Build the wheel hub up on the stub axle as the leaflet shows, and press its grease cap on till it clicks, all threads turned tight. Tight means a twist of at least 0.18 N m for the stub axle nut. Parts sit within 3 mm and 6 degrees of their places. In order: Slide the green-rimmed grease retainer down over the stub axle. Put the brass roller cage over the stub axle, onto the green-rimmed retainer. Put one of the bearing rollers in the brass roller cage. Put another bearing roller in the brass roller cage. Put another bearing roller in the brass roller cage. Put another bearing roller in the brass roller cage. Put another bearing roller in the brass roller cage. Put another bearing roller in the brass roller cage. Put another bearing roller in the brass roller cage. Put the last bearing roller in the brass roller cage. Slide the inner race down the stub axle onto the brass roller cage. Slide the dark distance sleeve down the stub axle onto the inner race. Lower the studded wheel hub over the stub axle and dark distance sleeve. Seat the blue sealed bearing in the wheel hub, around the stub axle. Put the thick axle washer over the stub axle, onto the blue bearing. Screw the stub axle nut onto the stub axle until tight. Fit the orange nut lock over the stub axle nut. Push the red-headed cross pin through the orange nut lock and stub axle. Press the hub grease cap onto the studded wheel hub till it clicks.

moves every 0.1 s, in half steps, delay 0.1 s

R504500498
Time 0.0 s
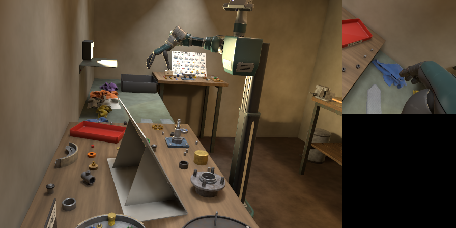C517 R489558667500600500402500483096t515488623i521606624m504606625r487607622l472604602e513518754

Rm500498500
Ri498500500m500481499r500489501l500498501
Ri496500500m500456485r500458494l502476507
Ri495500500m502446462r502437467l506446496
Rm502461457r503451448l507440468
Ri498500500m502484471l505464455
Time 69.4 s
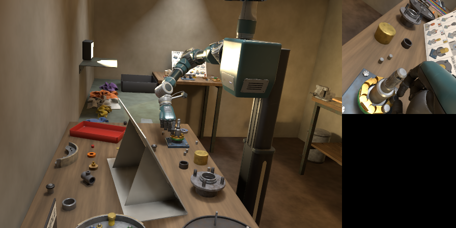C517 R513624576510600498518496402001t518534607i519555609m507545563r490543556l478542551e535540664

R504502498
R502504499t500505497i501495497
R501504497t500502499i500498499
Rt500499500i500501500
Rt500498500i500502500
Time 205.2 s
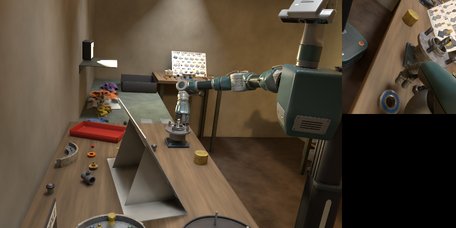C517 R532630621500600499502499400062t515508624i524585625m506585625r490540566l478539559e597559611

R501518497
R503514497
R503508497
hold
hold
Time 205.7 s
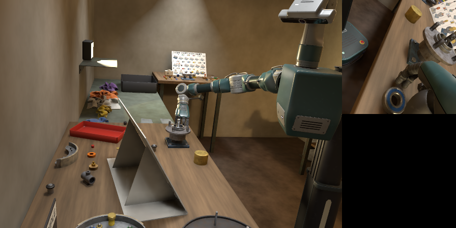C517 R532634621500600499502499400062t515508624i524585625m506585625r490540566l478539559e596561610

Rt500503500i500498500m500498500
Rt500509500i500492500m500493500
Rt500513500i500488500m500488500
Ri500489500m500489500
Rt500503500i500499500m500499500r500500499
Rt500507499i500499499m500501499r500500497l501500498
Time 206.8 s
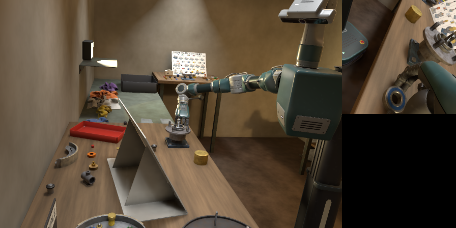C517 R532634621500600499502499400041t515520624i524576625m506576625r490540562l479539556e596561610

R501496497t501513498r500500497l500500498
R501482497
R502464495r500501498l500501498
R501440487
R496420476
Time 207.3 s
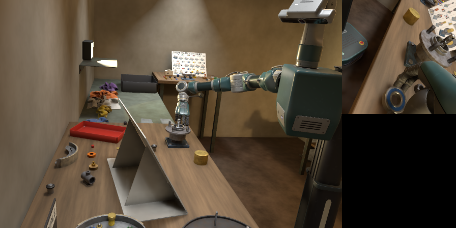C517 R532629620500600499502499400041t515519624i523575625m506575625r490540558l479540553e597560611

R490402463t501514497i500493499r500501499l500501499
R484392450e507462510
R479390435
R478396422r499501499l500501499
R477424405
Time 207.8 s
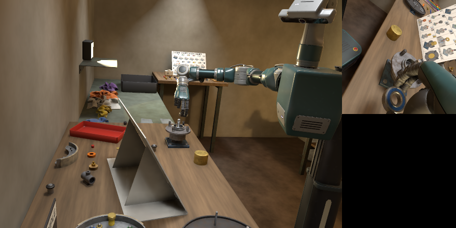C517 R527604609500600500502500400041t515519624i524575625m506575625r490541557l478541552e601551614

R474458393
R477484392r500501499
R484490402e482500495
R491498423
R494508443
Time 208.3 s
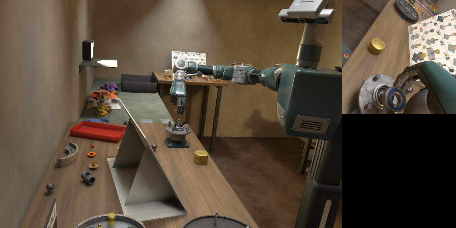C517 R521596584500600500502500400041t515519624i524575625m506575625r490543556l478542551e598550613

R497512469
hold
hold
hold
hold
R504510498
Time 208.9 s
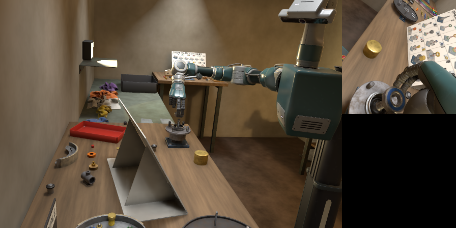C517 R521597578500600499502499400041t515519624i524575625m506575625r490543556l478542551e597551612

R505524498502500499500
R505532498
R503532497
R501530497
R501528497
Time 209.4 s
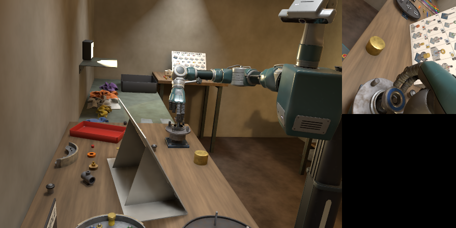C517 R521604578500600500502500400041t515519624i524575625m506575625r490543556l478542551e597553612

R502522499
R502516499
R501508497
hold
hold
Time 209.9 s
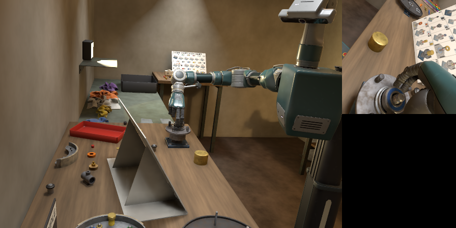C517 R521609579500600500502500400041t515519624i524575625m506575625r490543556l478542551e597555612

hold
R503500497t502514498i498492499m500494498
R501502497
R501504497501500502500
R501504497t501511498i499494499m500496499
Rt500504500i500498500m500499500
Rt500499500i500501500m500501500
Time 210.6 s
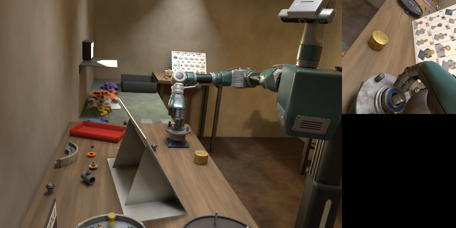C517 R521610578500600500502500400041t516519624i523575626m506575625r490543556l478542551e597555612

Rt500499500i500501500m500501500
Rt500498500i500502500m500502500
Rt500498500i500502500m500502500
Rt500497500i500503500m500503500
Ri500501500m500502500r500498502l500499501
R503500497t499499500r500498506l501498505
Rr500499505l500499503
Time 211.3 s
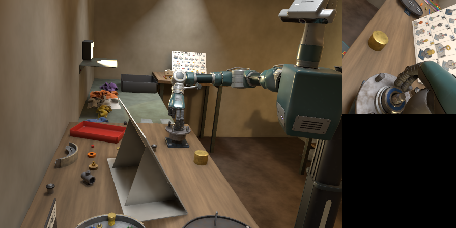C517 R521610578500600500502500400050t516515625i523579626m506579625r490541557l478541552e597555612

Rr500500503l501498505
Rr500500502l501499504
Rr500500502
R502496499r500500502l500500502
R502484499r500500502
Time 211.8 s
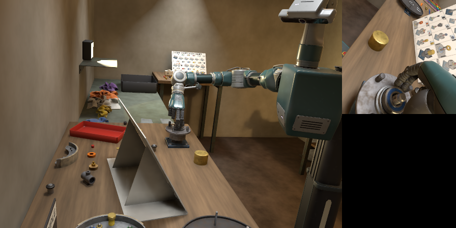C517 R521610578500600500502500400050t515514625i523579626m506579625r490541563l479539558e597555612

R502472499497500499500r500500502l500500501
R501476497r500500502
R501488497
hold
Rt500503500i500497500m500497500
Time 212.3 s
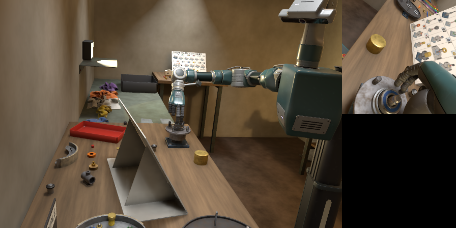C517 R521606579500600499502499400050t515514625i523579626m506579625r490541566l479539559e597554612

Rt500509500i500491500m500492500
Rt500512500i500487500m500488500
Rt500511500i500492500m500489500
Rt500505499i500497499m500498499
Rt500501500i500497500m500498500
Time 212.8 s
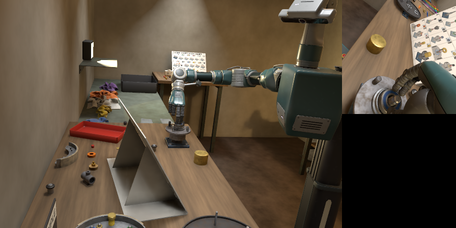C517 R521606579500600499502499400025t515527625i523567626m506567625r490541566l479539559e597554612

Rt500501500i500498500m500499500
Rt500507498i500496499m500495499r500500499l500500499
Rt500501500i500499500m500499500r500500501l501500500
R501504497t500505499i500497500m500498500r500500499
R501510497t500498501i500501501m500501501r500500501l500500501
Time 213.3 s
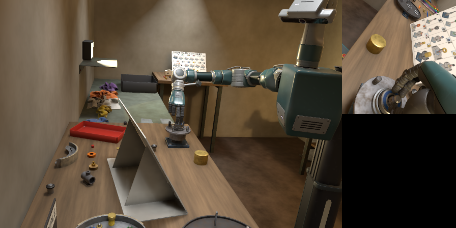C517 R521606579500600499502499400019t515530624i523564625m506564625r490540566l479539559e597554612

R503512497i500501500
R503512497
R502516499t500497501
R502518499t499497501e497502499
R502524499t499496501i501503501e500500500
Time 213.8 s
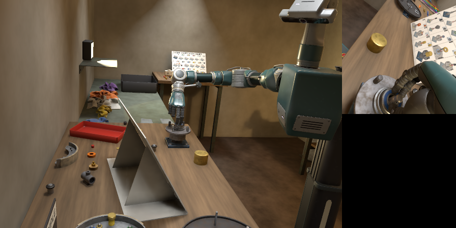C517 R521608578500600499502499400017t515531624i523563625m506563625r490540566l478539560e597555612

R501528497m501502501
R501532497t499495501m501503501
R503528497i501504501
R503528497
R503526497t499494501i500505501
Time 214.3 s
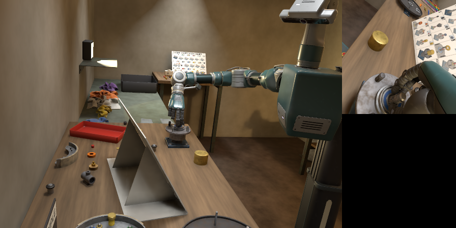C517 R521611579500600499502499400017t516531624i524563625m507563625r490540566l478539560e596555612

Rm500504502
hold
Rt499494501i501506501
Rm500505502
Rt498493502i501507502
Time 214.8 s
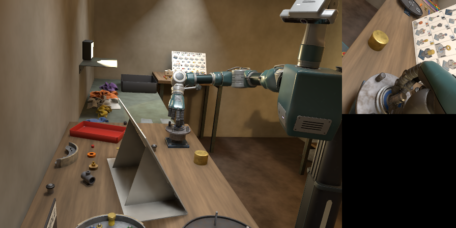C517 R521611578499600499502499400017t515531624i523563624m507563625r490540566l478539560e596555612

R504516498t498491502i501509502m499508502
R504500498t498490502i501510502
R503488497t499489502i501510502m500508503
R503488497t499488502i501510502m500506502
hold
Rt501502499i500496499m500497499
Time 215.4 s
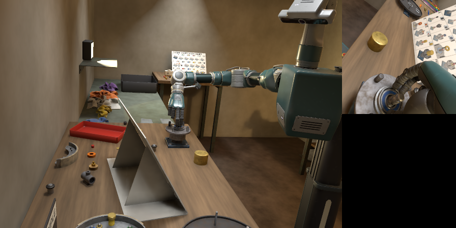C517 R521610578500600499502499400037t514521626i524573627m506572627r490540566l478539560e596555612

Rt501507499i499493499m500495499
R501498497m500495499
R501496497t500501499i500500499m500500499
R501474497t500494499i500507499m500507499
R501448497500502500500t500488500i500513500m500513500
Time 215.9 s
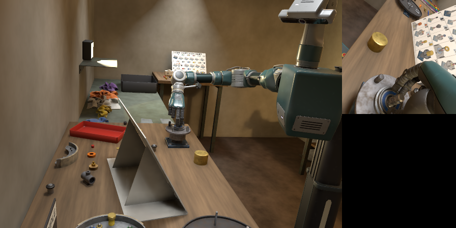C517 R521609578500600499502499400028t515525624i524568625m506568626r490540566l478539560e597554612

R483446510500516500500t500489500
R456464524500534500500
R433496537500548500500
R422522542500556500500e475504489
R421538544500560500500
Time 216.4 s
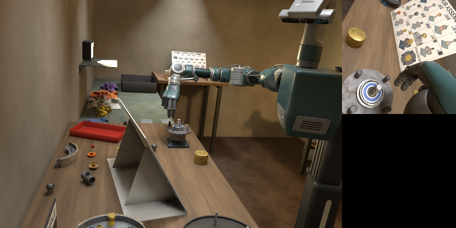C517 R511601584500600499477499403052t515513624i524580626m506580626r490540566l478539560e595552611

R421538544501562502500
R421540544503562501500
R419538545503562501500
R419540545501562502500
R421540544501560502500
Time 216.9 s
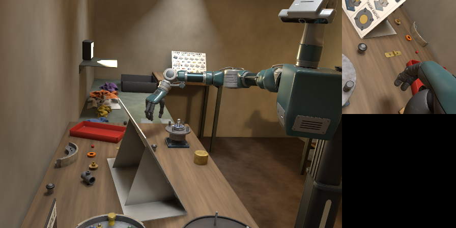C517 R490611596500600499430499429052t515513624i524580626m506580626r490540566l478539560e587555607

R423538544501558502500e448508467
R426536540503556501500
R442534533503546501500
R461536520503532501500
R481526511503518501500
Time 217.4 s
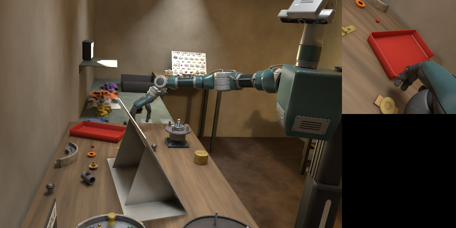C517 R472621607500600499405499467052t515513624i524580626m506580626r490540566l478539560e574558599

hold
hold
hold
hold
R504514498
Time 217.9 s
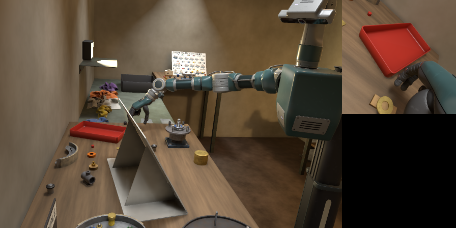C517 R470624608499600500404499472052t515513624i524580626m506580626r490540566l478539560e571559596

R504528500
R504534500
R504528500
R505526498
R505522498
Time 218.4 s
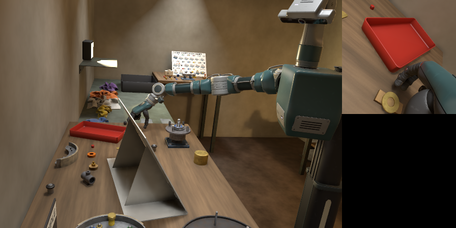C517 R471631609499600500404500472052t515513624i524580626m506580626r490540566l478539560e570563594

R503518497
R503514497
hold
hold
hold
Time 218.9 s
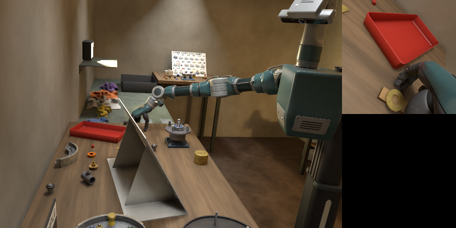C517 R471634609499600500404499472052t514513624i524580626m506580626r490540566l478539560e569565592

Rt501504501i500497500m500497500
Rt501509501i500491500m500491500
Rt501513500i500488500m500488500
R503504497i500494500m500494500
Rt500503499i500498499m500498499
R502504495t500507499i500496499m500496499r500500499l500500499
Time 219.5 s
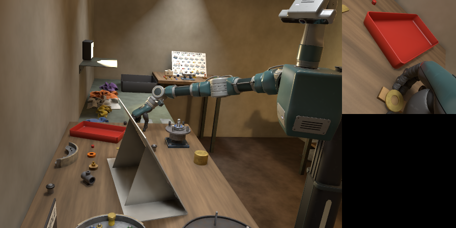C517 R471634609500600500404500472035t515519625i524570626m506569626r490540566l478539560e568565592

Rt501511498i499493499m500494498r500500497l501500497
hold
Rt501512498r500500497l501501497
Ri500495499r500500497
Rr500500497l500500498
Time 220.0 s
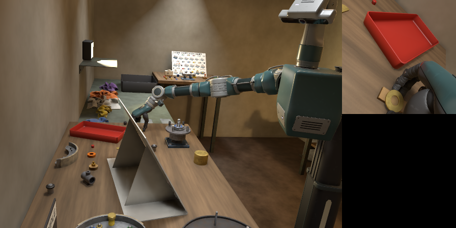C517 R471634609500600500404500472032t515520624i523568625m506566624r490540563l479540557e568565592

Rr500500497l500500498
Rr500500497l500500498
R503500497
R505486496r500501498l500501498
R505466496
